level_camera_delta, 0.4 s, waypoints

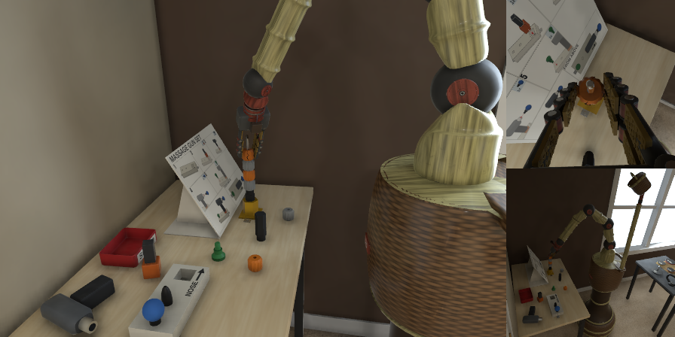R -31 374 1165, -14 86 49, 96 0 28, 39. Base. Camera 1370, -1 35 94, 100 4 0

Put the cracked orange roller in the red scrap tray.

R500500499500500500491 B500500500
